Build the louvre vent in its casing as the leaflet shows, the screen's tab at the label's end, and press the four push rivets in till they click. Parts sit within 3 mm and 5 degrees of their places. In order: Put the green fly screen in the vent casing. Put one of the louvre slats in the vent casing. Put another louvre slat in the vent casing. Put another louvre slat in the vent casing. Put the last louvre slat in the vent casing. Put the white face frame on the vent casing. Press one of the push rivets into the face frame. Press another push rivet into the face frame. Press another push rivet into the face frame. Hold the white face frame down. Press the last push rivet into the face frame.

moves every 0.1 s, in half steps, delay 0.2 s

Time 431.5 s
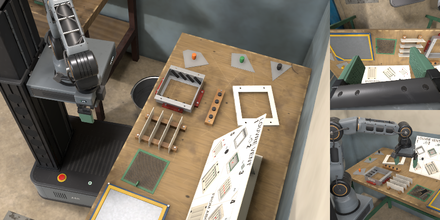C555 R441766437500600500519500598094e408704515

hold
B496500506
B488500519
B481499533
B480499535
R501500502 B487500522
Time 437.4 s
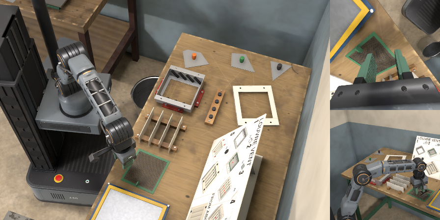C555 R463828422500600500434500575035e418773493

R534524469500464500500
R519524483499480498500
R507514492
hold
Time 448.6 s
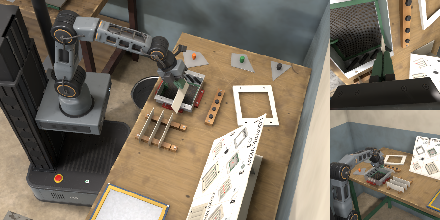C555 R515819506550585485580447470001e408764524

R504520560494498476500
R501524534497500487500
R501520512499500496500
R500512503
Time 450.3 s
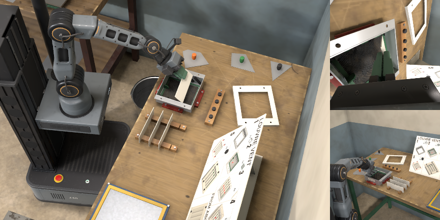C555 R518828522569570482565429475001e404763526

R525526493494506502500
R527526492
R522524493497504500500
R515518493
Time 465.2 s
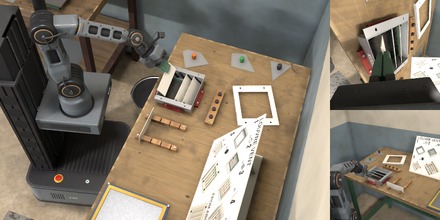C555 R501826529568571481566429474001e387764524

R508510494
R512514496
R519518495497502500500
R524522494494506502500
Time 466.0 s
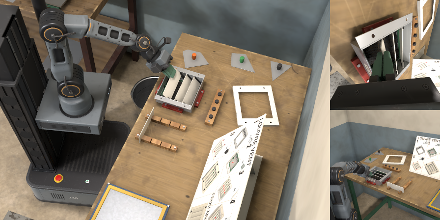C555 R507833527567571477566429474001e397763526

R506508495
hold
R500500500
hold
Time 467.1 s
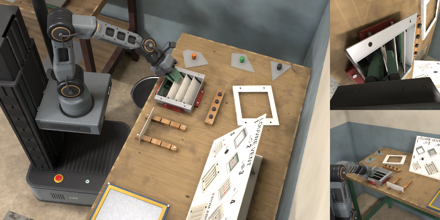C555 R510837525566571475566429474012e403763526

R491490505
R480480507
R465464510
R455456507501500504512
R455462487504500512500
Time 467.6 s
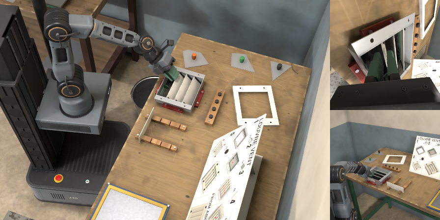C555 R508834526566571475566429474012e400763526

R464478460507500520500
R468494429512500531500
R468502409513500540500
R466506397516500543500
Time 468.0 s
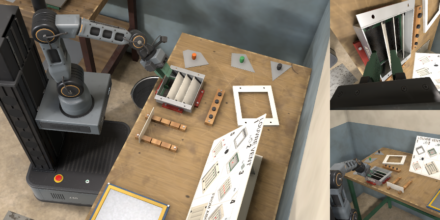C555 R499827522559578478572437472024e389764525

R465506396517500545500
R463506392517500545500
R465504393514500545500
R468504403513502540500
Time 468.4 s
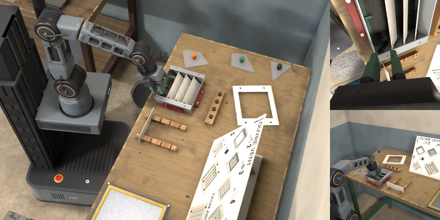C555 R491828500532594488588466466024e394763526

R472504418512502536500
R479502440508500527500
R488502461503500518500
R494502482
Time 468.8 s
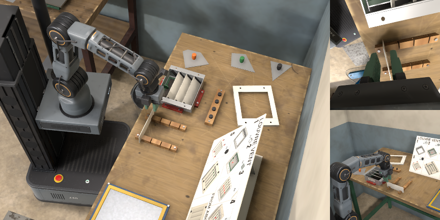C555 R485828482506600499593494464024e406764521

R497500492
hold
hold
R500514500
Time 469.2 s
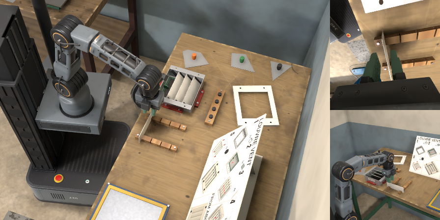C555 R483828478500600500593499464024e410764519

R500526500
R502532499
R500528500498500501476
R500518500
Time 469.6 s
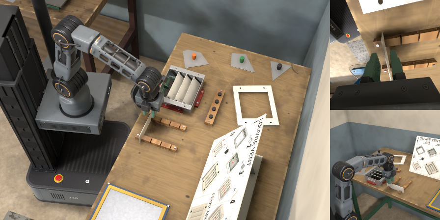C555 R484832478500600499593499464024e410765518

hold
hold
hold
hold
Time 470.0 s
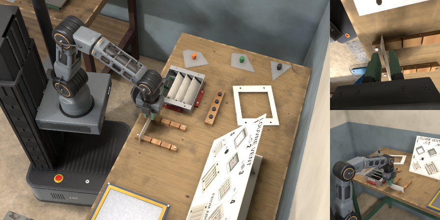C555 R484835478500600499593500464015e411765518

hold
hold
R500496500
R500484500
R500466500
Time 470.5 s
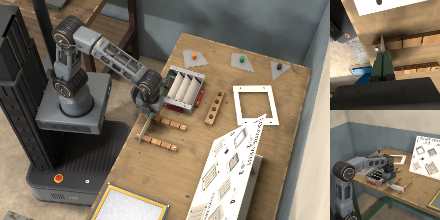C555 R484835478500600499593500464001e411765518

R500442503
R500426507499500496500
R504432528499500488500
R508452552494500479500
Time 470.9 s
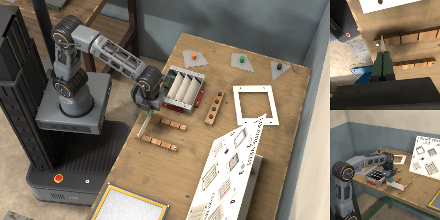C555 R484828478500600499593500464001e410764519

R512480581491498469500
R515498602488498459500
R516504612487498454500
R515504617489498453500
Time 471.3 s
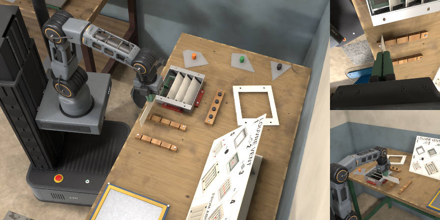C555 R485818489515599495592485465001e400763524

R515506617489498453500
R516506616489498453500
R513508606490498457500
R512512587490498465500
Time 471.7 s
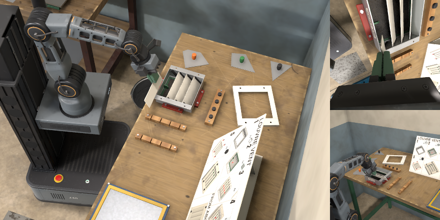C555 R489819513546588486582452469001e382765527

R508520559494498476500
R506524534497498487500
R501520512
R500512503
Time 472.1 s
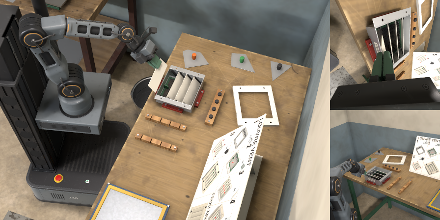C555 R491821531566572481567431474001e378766521

R500504500
hold
hold
hold
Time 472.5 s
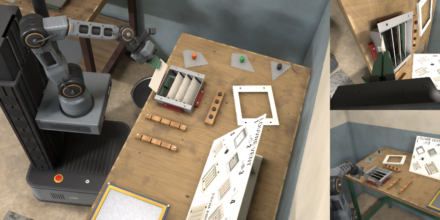C555 R491824533568571481566429474001e379766521

R503504498
R508508497
R509510495
R509508495
R506508495
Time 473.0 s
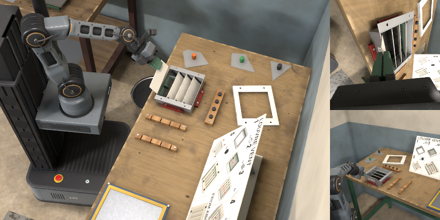C555 R492826532568571481566430474001e380765521

R506508495
R509510495
R512514496
R518518497496504501500
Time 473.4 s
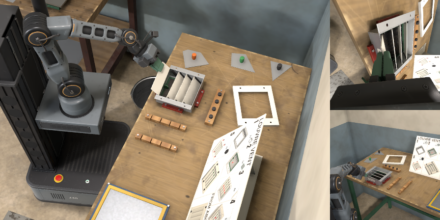C555 R494827531568571481566430474001e382765522

R522522496494508502500
R522520496494506502500
R515516496496504501500
R508508497
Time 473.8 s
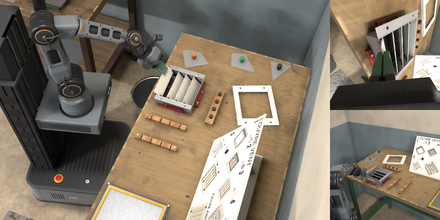C555 R498831530566571477566430474001e387764523

hold
hold
hold
R500500500500500500511
hold
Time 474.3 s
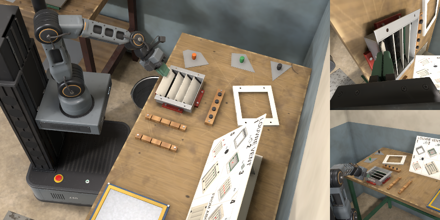C555 R499833530566571475566429474001e391763524

hold
hold
hold
hold
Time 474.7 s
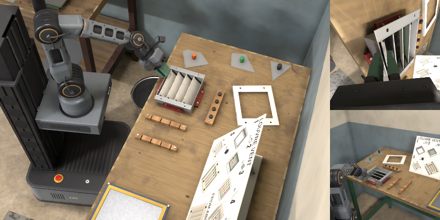C555 R499833530566571475566429474012e391763524

R492492503
R480480507
R473470511
R470468510
R476474508
R488488504
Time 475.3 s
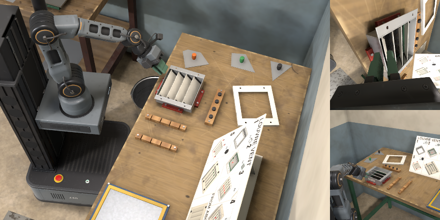C555 R496829531566571475566429474012e387764523

hold
R500500500
hold
B504500500
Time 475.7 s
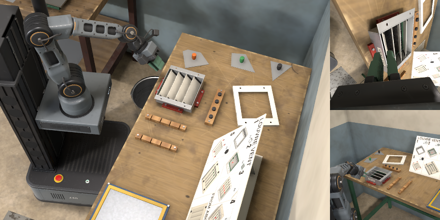C555 R493826532566571475566429474012e383765521

B516500500
B531500498
B545500494
B553499492
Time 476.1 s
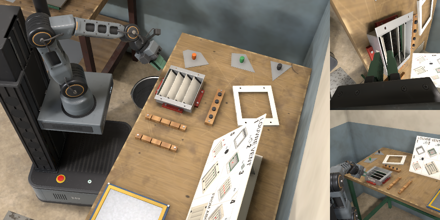C555 R497826533567571476566429475012e385765521

B555499493
B549499495
B539499497
B523499497
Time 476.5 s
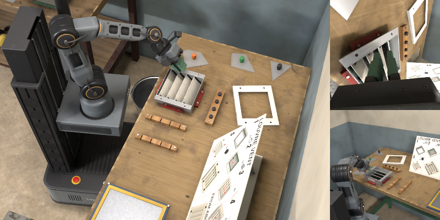C555 R519826530566571475566429474012e406765519

hold
hold
hold
hold
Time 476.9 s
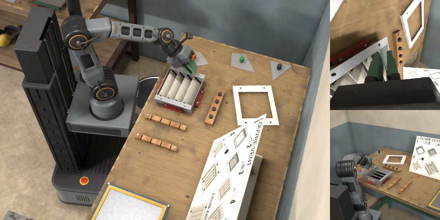C555 R527826528566571474566429473012e417765518

hold
hold
hold
hold
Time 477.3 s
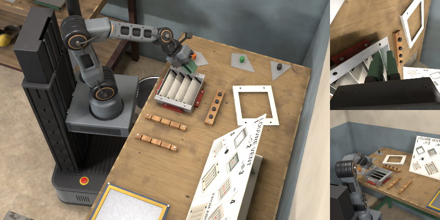C555 R527826528566571474566429474012e417765518

R509500495501498504530 B500500500
R520502490500496510500
R540504479500494520500
R558504473502490529500
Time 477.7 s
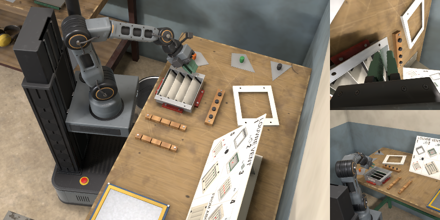C555 R528826528565572475567431474013e417765518

R576506464503486540500
R587506458504482545500
R593506453507478545500
R591506454509476544500
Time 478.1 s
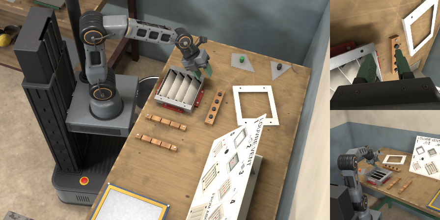C555 R541827521547586481584450479042e432763522

R591506454510478545500
R588510457510478543500
R577518463510480535500
R562530469509484528500
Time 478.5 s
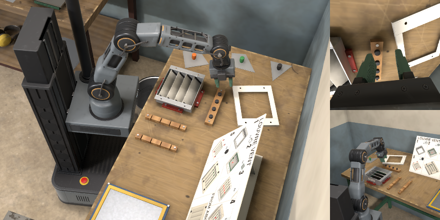C555 R560828512518598493598482491042e463770521

R538534481505490516500
R518530491501496507500
R504516499
R503508500500500500500
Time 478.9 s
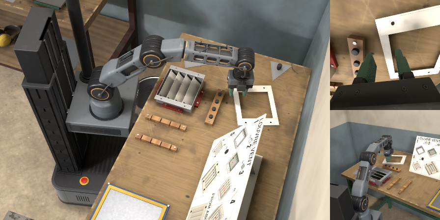C555 R571834506501600500600499501042e486786516

hold
hold
R501516502
R502534503
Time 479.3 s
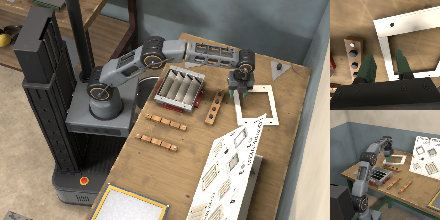C555 R572836506500600500600500501042e487787515

R502542503
R501536502499500498460
R500522500499500498460
R500508500500500500460
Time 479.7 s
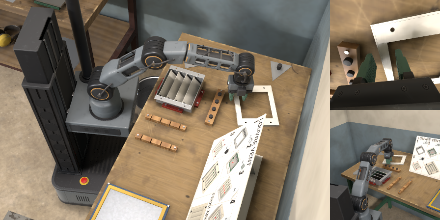C555 R572843506500600500600500501042e488788516

R500500500
hold
R500500500500500500467
hold
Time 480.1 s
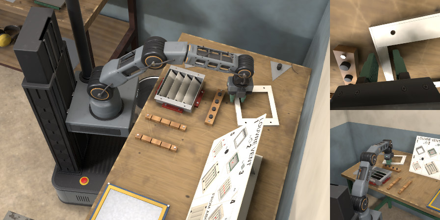C555 R572845507500600500600500501029e488788516

hold
R500496500
R500482500
R500462500
R498436501
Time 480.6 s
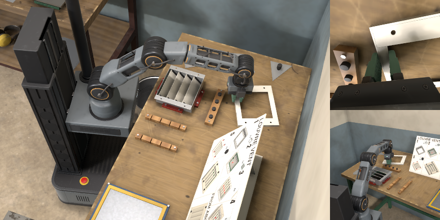C555 R572845507500600500600500501019e488788516

R491422502499502498500
R466434509499506498500
R438460518500512500500
R408480526500516500500
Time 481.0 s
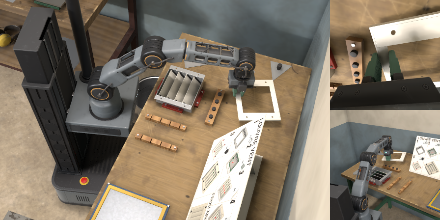C555 R571833507500600500600500501019e487786516

R391492532500518500500
R379496533500520500500
R377496534500522500500
R377498534501522502500
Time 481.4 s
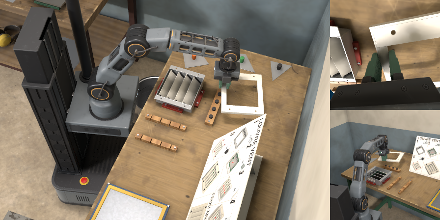C555 R554828512501600500599499490019e469773519

R377498534501522502500
R381500532501520502500
R392500531500518500500
R419506523500514500500
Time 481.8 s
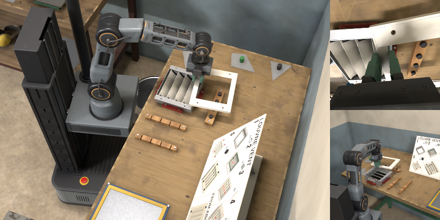C555 R528827519500600500597500474019e444764522

R450510514500510500500
R478512507
R494508502
hold
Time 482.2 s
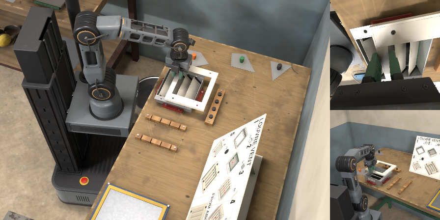C555 R510829524501600500593499464019e427763522

R502500499500500500500
hold
hold
R491500505
R481502508
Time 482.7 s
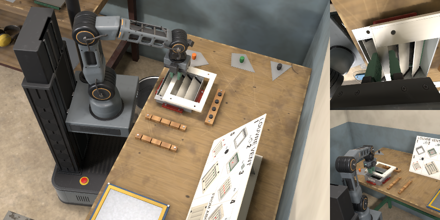C555 R509830525500600501593500463019e426763522

R467502513
R458504515498500501500
R463502514
R475504510
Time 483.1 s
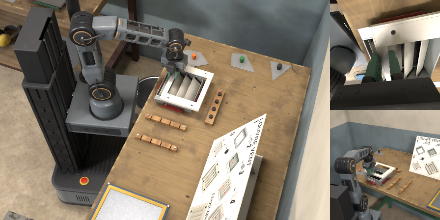C555 R507830526500600501593500463019e422764522

R488510504
R496516501
R500520500
R500518500500498500513
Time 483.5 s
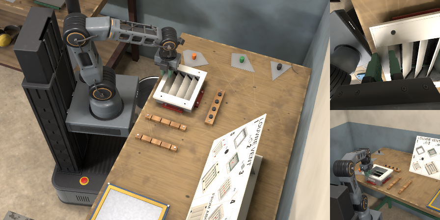C555 R500832528500600500593500463019e417764521

R500510500
hold
hold
hold
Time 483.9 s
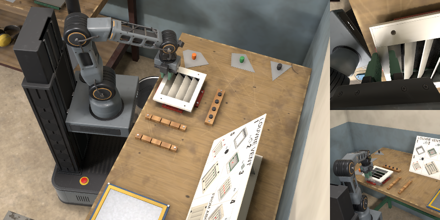C555 R500835528500600500593500464019e418764521

hold
hold
hold
R500482500
R504466499
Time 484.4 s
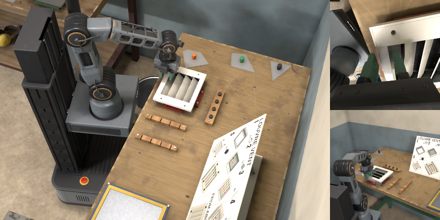C555 R500835528500600500593500464032e418764521

R518460494
R542466485
R573480474
R601496464500502500500
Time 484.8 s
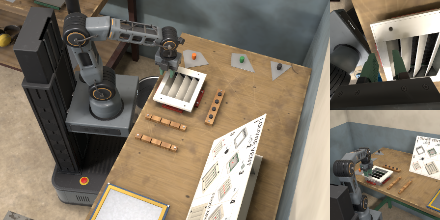C555 R501830528500600500593500464032e418764521

R615504459
R618504456
R621504457
R621508457
